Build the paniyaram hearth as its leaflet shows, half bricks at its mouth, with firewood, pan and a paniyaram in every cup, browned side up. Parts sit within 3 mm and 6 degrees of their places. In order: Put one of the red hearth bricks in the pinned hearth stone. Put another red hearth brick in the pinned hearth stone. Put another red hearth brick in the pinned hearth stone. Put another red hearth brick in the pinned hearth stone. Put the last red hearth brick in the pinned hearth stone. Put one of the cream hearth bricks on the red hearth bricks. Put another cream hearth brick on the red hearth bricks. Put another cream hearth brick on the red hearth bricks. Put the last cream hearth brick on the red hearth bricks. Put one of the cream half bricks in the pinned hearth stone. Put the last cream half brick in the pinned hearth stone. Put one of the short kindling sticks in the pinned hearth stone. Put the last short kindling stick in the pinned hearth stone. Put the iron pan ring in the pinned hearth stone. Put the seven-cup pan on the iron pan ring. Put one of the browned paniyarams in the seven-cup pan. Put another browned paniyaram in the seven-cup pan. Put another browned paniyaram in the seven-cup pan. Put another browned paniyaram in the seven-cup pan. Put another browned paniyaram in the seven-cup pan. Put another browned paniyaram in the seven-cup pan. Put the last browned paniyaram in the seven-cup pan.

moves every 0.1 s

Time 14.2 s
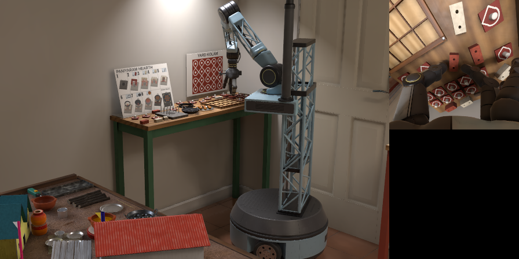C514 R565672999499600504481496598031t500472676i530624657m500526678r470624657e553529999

hold
hold
R500508500
R501515499
R501518499
R500515499t500501500m500499500
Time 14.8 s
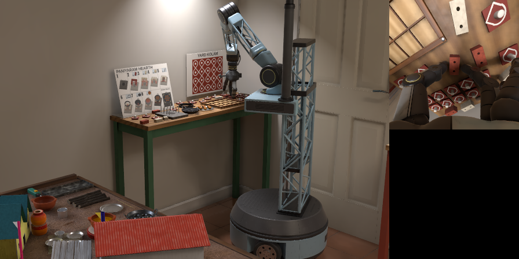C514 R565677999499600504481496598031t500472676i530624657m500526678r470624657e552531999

R500509500501500501500t500505500m500495500
hold
Rm500495500
Rt500505500m500495500
Rm500495500
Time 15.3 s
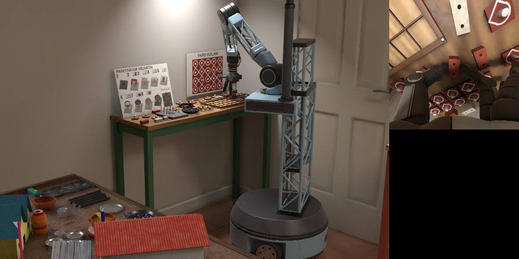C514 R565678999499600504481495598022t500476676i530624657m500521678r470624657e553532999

Rt500501500m500499500
Rt500502499i500498502m500495498r500498502
Rt500503498i500494505m500494497r500494505
Rt500505499i500493506m500493498r500493506
Ri500492506r500492506
Ri500492506r500492506
